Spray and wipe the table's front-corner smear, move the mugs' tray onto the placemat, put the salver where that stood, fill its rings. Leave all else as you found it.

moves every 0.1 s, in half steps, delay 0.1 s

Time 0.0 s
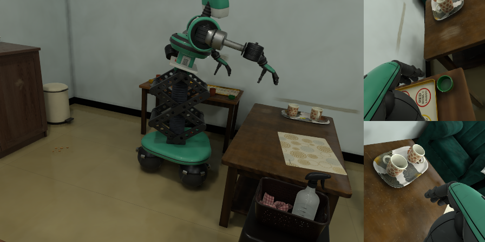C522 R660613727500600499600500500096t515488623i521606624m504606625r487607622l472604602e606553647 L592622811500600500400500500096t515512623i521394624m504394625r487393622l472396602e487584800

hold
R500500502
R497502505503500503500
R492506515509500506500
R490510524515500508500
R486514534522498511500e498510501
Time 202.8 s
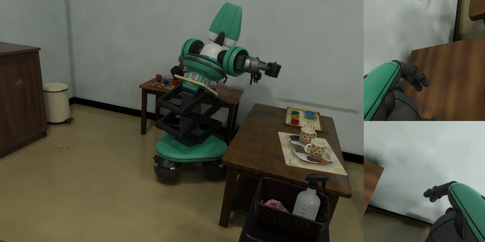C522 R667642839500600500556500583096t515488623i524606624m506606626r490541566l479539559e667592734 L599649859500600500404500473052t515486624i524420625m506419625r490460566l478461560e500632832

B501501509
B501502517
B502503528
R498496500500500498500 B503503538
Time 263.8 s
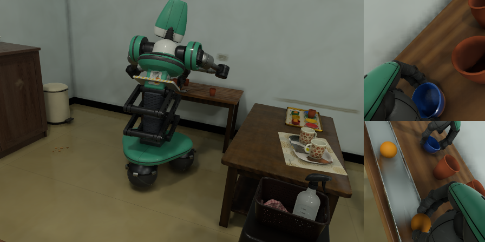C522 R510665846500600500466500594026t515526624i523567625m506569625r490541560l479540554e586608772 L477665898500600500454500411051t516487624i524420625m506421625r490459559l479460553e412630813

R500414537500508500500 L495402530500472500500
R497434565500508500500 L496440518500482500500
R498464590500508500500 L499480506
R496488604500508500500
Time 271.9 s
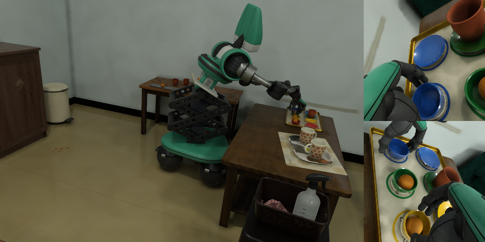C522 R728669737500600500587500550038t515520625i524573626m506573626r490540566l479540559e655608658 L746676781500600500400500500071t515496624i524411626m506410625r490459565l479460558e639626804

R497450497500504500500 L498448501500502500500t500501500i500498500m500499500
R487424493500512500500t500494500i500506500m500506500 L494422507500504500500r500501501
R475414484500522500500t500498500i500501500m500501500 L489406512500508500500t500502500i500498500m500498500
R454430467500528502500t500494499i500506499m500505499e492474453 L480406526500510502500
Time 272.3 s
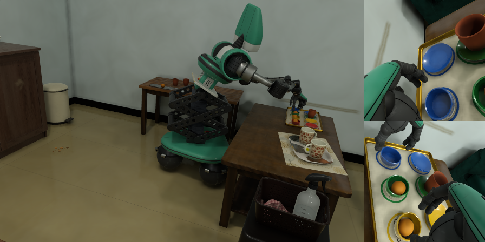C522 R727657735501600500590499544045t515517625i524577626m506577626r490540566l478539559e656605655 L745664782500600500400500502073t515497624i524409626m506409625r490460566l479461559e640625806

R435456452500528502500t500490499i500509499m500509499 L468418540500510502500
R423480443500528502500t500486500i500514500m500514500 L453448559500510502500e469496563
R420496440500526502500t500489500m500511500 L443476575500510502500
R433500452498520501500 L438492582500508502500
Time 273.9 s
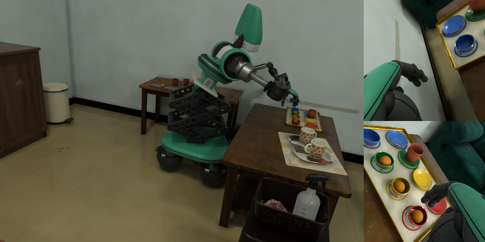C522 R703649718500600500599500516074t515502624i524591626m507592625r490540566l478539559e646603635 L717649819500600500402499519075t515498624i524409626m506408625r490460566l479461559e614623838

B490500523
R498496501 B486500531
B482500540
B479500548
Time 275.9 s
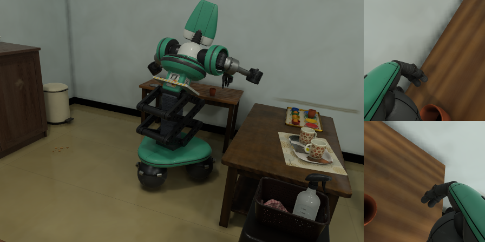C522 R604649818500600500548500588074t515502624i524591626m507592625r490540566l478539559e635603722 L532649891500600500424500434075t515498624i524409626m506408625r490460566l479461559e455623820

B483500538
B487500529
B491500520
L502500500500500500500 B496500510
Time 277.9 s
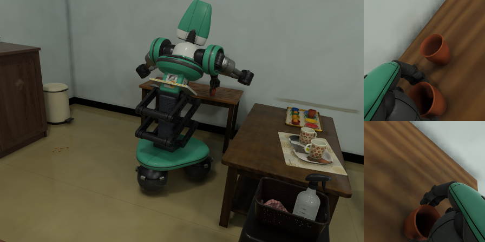C522 R579662826500600500534500594056t515512624i524583625m506583625r490540566l479539559e623609734 L500662885500600500436500424054t515486624i524418626m506418625r490460565l479461559e433626801

Rt500507500i500492500m500492500 Lt500498500i500504500m500504500
Rt500503500i500501500m500499499r500500499l500500499 Lt500496499i500499499m500500499r500500499l500500499
Rt500507499r500500497l500500497 Lt501492499r500500497l501500497
Rm500499499l501500497 Lm500501499
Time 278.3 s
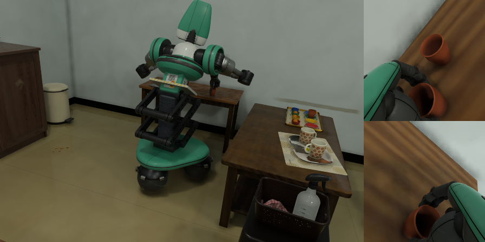C522 R579662826500600500534500594050t515514625i524578626m507579626r490540566l479539559e623609734 L500662885500600500436500424050t515486624i524421625m506421625r490460566l479461559e433626801

Rt500508499i500496500m500494499r500500497 Lt500492499i499504500m500505499r500500497l501500497
Rr500500497l501501498 Lt500494499i499505500m500506499r500500497l500500497
Rr500500497l500500498 Lr500500497
Rr500500497l500500498 Lr500500497l500500498
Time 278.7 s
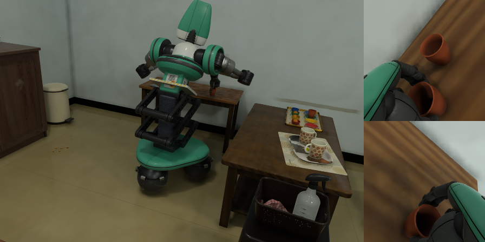C522 R579662826500600500534500594048t515515624i524578626m507580625r490540562l479540556e623609734 L500662885500600500436500424049t515485624i523421625m506421625r490460562l479461555e433626801

R500494498r500500497l500500498 L500494500
R502476500 L500474498500498500500t500492500i500503500r500499498l500499498
R512456503e510476502 L499450496500496498500
R538450511502502500500t501508499r499501499l500501499 L497424485500488498500
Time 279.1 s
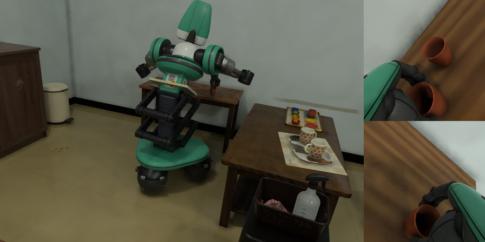C522 R580659826500600500534500594048t515515624i524578626m507579625r491540559l479540553e623609734 L500658885500600500436500423049t515485624i524421625m506421625r490460559l479460553e433626802

R566456517 L495412468500482500500r500499499l500499499
R585474522500504500500 L491428442500478500500
R595490524i499498499r500502499l500501499 L489458417500476500500
R596498527500504500500 L486482402500478500500
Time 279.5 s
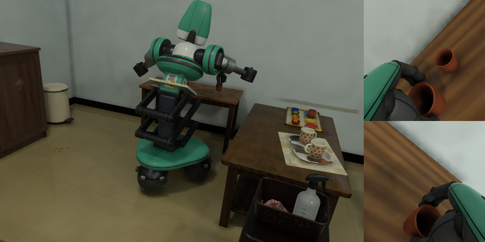C522 R595652830500600500536500593048t516515624i524577626m507579625r490541558l478541553e627603732 L498643876501600501448501415049t515485625i524421625m506421625r490459558l478459552e428623801

R596498527e510484494 L484494400498480500500
R595498524500504498500 L487498415498484501500
R597498525500504498500 L490500436498488501500
R596498527502504500500 L494500466
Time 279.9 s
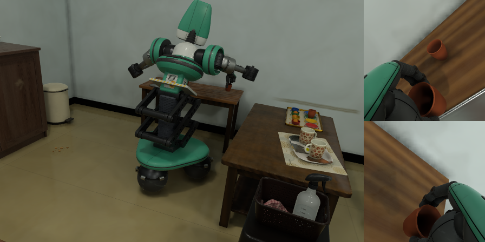C522 R616652835500600500539500592048t516516624i524578625m507579625r490542557l478542552e629600730 L495641857500600501460501408049t515485625i524421625m506421625r490459558l478459552e420624791

R596498527502504500500
R596498527500504498500
R593498526500504498500 L500500500
R576498520
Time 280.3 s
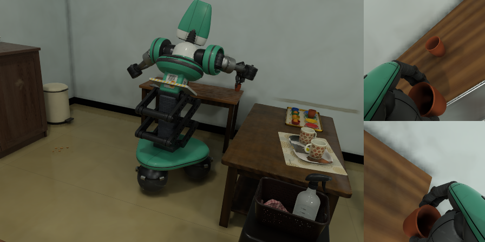C522 R635652841500600500541500591048t516516624i524578625m507579625r490542557l478542552e628599733 L494641854500600500462500408049t515485625i524421625m506421625r490459558l478459552e418624788

R556498513
R529498507
R510498502
hold
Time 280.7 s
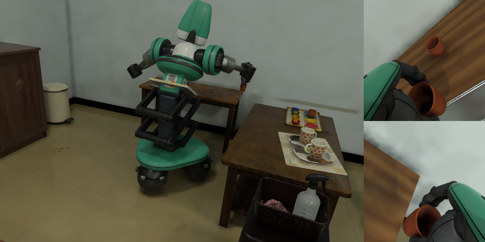C522 R648652844500600500542500591048t516516624i524578625m507579625r490542557l478542552e626598738 L494641854500600500462500408049t515485625i524421625m506421625r490459558l478459552e418624788

R498498500500502500500 L500498500500498500500
hold
hold
Rt499507499
hold
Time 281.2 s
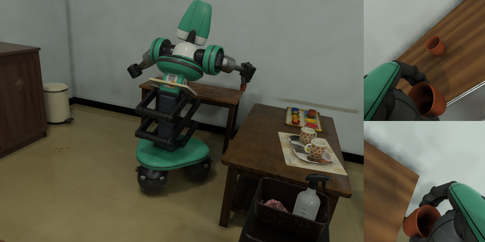C522 R648652844500600500543500590048t516516624i524578625m507579625r490542557l478542552e626598738 L494641854500600500463500407049t515485625i524421625m506421625r490459558l478459552e418625788

B501500498
B504499492
B509499483
R502502500 B513498474
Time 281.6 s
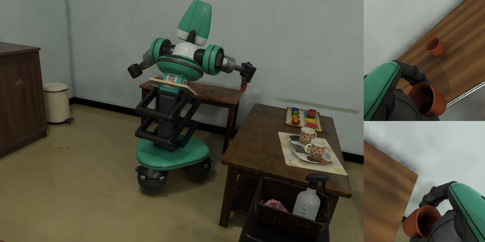C522 R649651843500600500543500590048t515515624i524578625m507579625r490542557l478542552e626598737 L496641854500600500462500408049t515485625i524421625m506421625r490459558l478459552e420625790

B517497466
B521497458
B525496451
L500500500 B527495445
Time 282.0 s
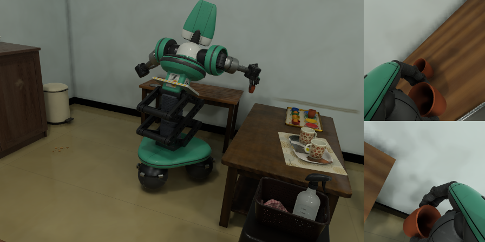C522 R664652835500600500551500586048t515515624i524578625m507579625r490542557l478542552e634598730 L512641859500600500454500411049t515485625i524421625m506421625r490459558l478459552e434625803

B529495441
L500498498 B531494437
B533494434
B534494432
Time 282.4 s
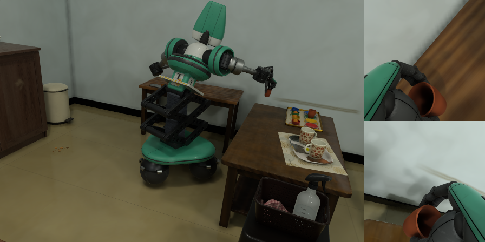C522 R697652810500600500567500575048t515515624i524578625m507579625r490542557l478542552e646598715 L553641863500600500438500422049t515485625i524421625m506421625r490459558l478459552e462625822

B534494431
B533493432
B532494435
B531494439
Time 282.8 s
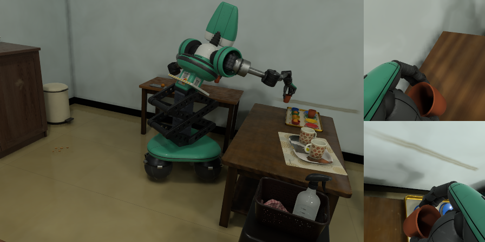C522 R726652777500600500581500559048t515515624i524578625m507579625r490542557l478542552e656598695 L596642860500600500423500436049t515485625i524421625m506421625r490459558l478459552e498625838

B529495443
B525496448
B522496454
B519497462
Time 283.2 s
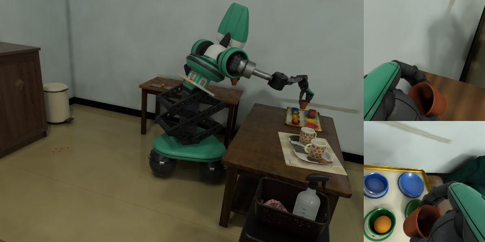C522 R745652746500600500590500544048t515515624i524578625m507579625r490542557l478542552e661598677 L632642849500600500413500451049t515485625i524421625m506421625r490459558l478459552e531625846

B515498470
B511498478
B506499487
hold
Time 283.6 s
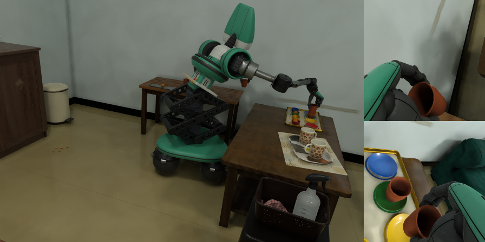C522 R753652727500600500594500535048t515515624i524578625m507579625r490542557l478542552e663599666 L650642841500600500408500460049t515485625i524421625m506421625r490459558l478459552e550625847

hold
hold
hold
R508532502
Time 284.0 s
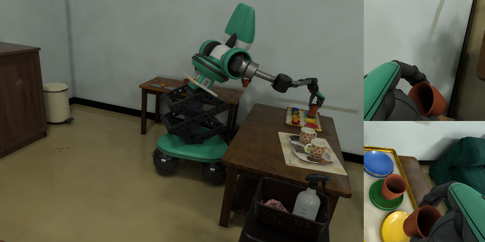C522 R753652725500600500594500534048t515515624i524578625m507579625r490542557l478542552e663598666 L651641840500600500408500460049t515485625i524421625m506421625r490459558l478459552e551624847

R514562503t501507500
R510570500
R504558499
R500544500
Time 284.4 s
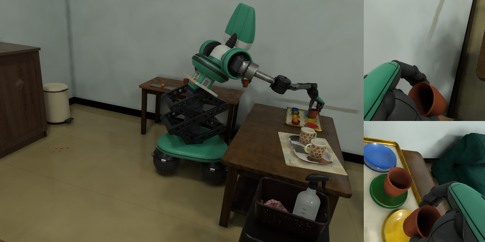C522 R755662726499600500594500534048t515515624i524577625m507579625r490542557l478542552e663602670 L651642840500600500408500460049t515485625i524421625m506421625r490459558l478459552e551625847

R500534500t500506499i500499500m500496499
R500518500t500502500m500499500
Rt500499500i500501500m500501500
Rt500498500i500501500m500501500
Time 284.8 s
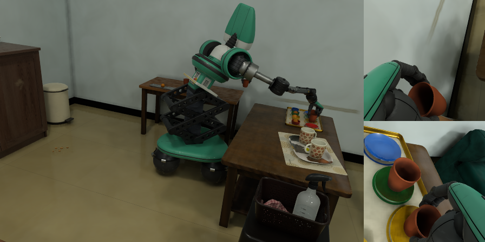C522 R755670726500600500594500535048t516515624i524578625m507579625r490542557l478542552e662605673 L651641840500600500408500460049t515485625i524421625m506421625r490459558l478459552e551625847

Rt500498500i500502500m500502500
Rt500497500i500503500m500502500
Rr500500501l500500501
Rr500498503l500500503
Rt500498500i500503500m500502500r500497504l501498505
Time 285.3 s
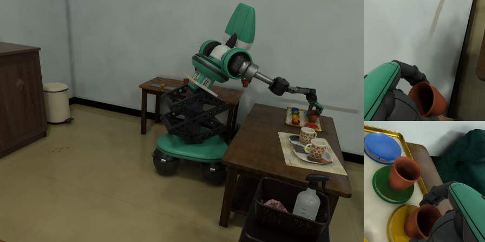C522 R755670726500600500594500534055t515512625i524581625m507582625r490542558l478542552e662605673 L651641840500600500408500460049t515485625i524421625m506421625r490459558l478459552e551625847

Rt500494500i500506500m500506500r500497504l500499503
Rr500499503
R500496500i500504500r500500502l500500502
Rr500500502
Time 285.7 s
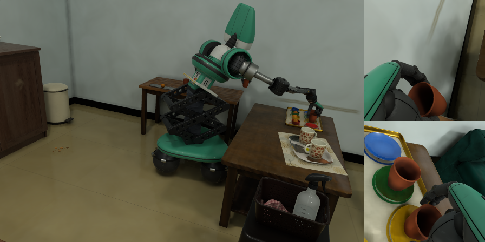C522 R755670726500600500594500534064t515507625i524586625m507587625r490539562l478540556e662605673 L651641840500600500408500460049t515485625i524421625m506421625r490459558l478459552e551625847

Rr500500502
Rl500500501
Rr500501501
Rr500501501
R498496500r500501501l501499501 L501498502
R498476500 L513498515
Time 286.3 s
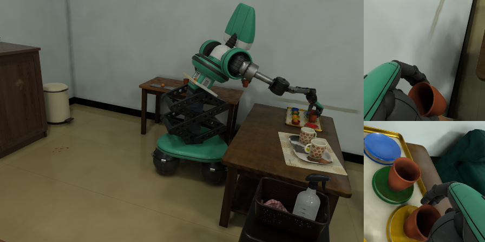C522 R755670726500600500594500534067t515505625i524588625m507588625r490540565l478540558e662605673 L651641840500600500408500460049t515485625i524421625m506421625r490459558l478459552e551625847

R498452500 L526498531500502500500
R493428496500502500500e504470472 L538498548
R485412494500504500500e503464462 L548498560500502500500
R474408488500506500500 L552498566
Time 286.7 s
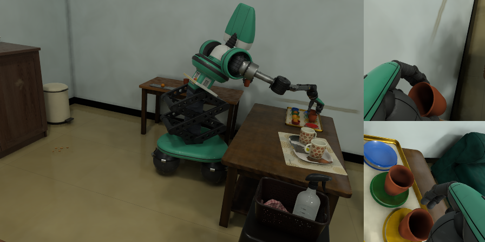C522 R755660726500600500594500534067t515505625i524588625m507588625r490540566l479539559e663602669 L656642847499600500408499461049t515485625i524421625m506421625r490459558l478459552e555624848

R461418481500506502500 L554500566500504498500
R441440470500506502500 L551512563
R425466460500506500500 L545524556502502499500
R414488455500506502500 L530534538502502499500
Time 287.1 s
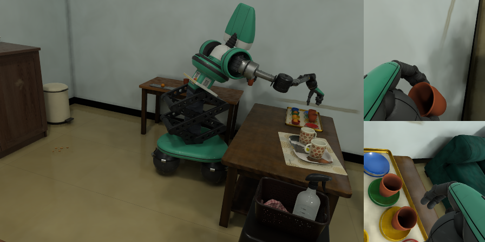C522 R746643721501600500596499529067t515505625i524588625m507588625r490540566l479539559e660596656 L668643861499600499407499464049t515485625i524421625m506421625r490459558l478459552e565622850

R412496455500504502500e453484421 L517536523
R412500457500504502500 L506524510
R410500456501504502500
R410500454501504502500 L500500500500500500500
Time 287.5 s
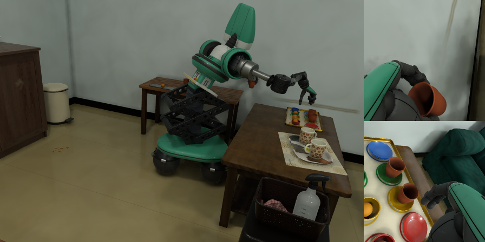C522 R728642712501600500597499525067t515505625i524588625m507588625r490540566l479539559e650593639 L673650867500600500406500465049t515485625i524421625m506421625r490459558l478459552e569623849

R412500455500506502500
R412502455
R413502457499504504500 Lt500492499m500503500r499499499
R426500464500504502500
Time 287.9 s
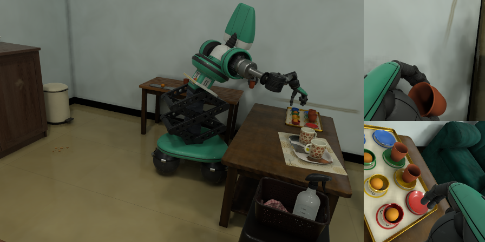C522 R709642702501600500598499522067t515505625i524588625m507588625r490540566l479539559e636588625 L673650867500600500406500465049t515485625i524421625m506421625r490459558l478459552e569623849

R447500473500504502500 L498498500
R471502485
hold
hold
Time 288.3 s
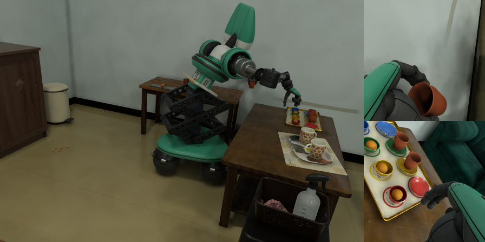C522 R697642696501600500598500519067t515505625i524588625m507588625r490540566l479539559e627582619 L673650867500600500406500465049t515484625i524421625m506420626r490458557l478459552e569623849

hold
hold
hold
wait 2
Re496506499
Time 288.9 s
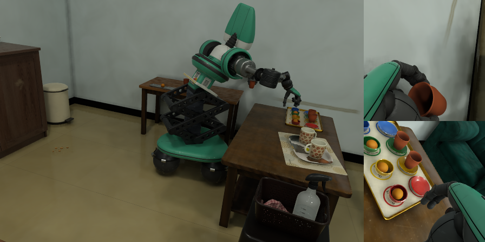C522 R697642696500600500598500519067t515505625i524588625m507588625r490540566l479539559e627582620 L673650867500600500406500465049t515484625i524421625m506420626r490458557l478459552e569623849

Re496516499
hold
Re498510500
Re496514499
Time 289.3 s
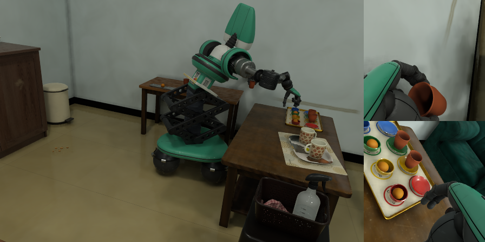C522 R697642696500600500598500519067t515505625i524588625m507588625r490540566l479539559e627584619 L673650867500600500406500465049t515484625i524421625m506420626r490458557l478459552e569623849

Re494520499
Re494522499
Re494530501
Re491540502
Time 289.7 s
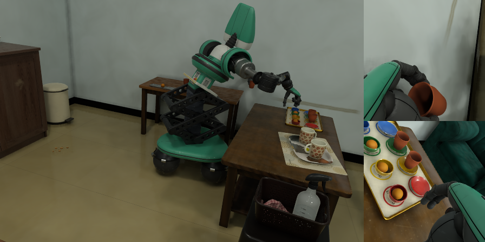C522 R697642696500600500598500520067t515505625i524588625m507588625r490540566l479539559e626588620 L673650867500600500406500465049t515484625i524421625m506420626r490458557l478459552e569623849

Re488552506
Re487566511
Re483580519
Re483586529
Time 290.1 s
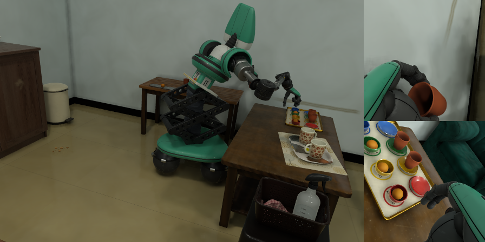C522 R697642696500600500598500520067t515505625i524588625m507588625r490540566l479539559e624599621 L673650867500600500406500465049t515484625i524421625m506420626r490458557l478459552e569623849

R499498498e481588537
Re481586545
R500500500500500500500e482582551
Re485572554
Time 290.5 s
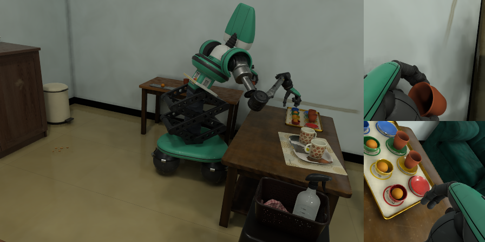C522 R696642696500600500598500520067t515505625i524588625m507588625r490540566l479539559e619618629 L673650867500600500406500465049t515484625i524421625m506420626r490458557l478459552e569623849

Re492544535
hold
hold
Lt502493499m500505499
